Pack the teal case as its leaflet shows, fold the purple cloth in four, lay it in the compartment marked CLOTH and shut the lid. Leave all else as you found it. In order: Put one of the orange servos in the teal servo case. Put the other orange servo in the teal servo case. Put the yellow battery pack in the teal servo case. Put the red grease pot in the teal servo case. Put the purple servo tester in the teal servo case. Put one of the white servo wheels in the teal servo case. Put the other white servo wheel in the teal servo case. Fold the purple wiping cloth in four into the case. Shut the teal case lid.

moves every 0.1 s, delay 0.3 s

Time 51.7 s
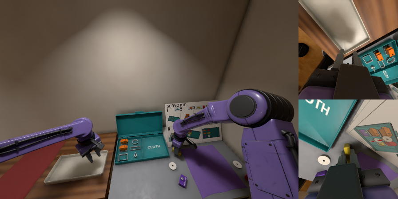C528 R545652352500600500561500579015e567534299 L427631329500600500560500580029e388553259

R453462499500484500500
R435480502499478500500
R424493505499474500500
R419498508499471500500
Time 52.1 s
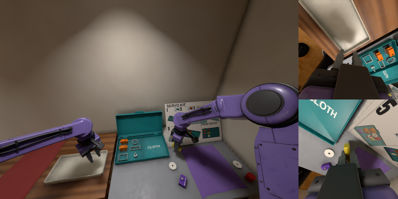C528 R540636352500600501556500583015e567527293 L427631329500600500560500580029e387553259

R418499509500470500500
R418499510500470501500
R418500510501470501500
R421501510500473501500
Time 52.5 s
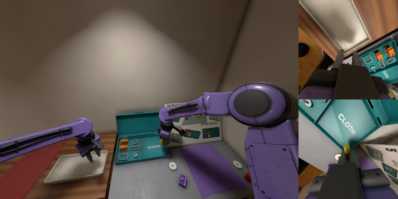C528 R518633353501600499532500595015e556531298 L427631329500600500560500580029e388553259

R424503510501476501500
R436508508500482501500
R452516506501487501500
R469520504
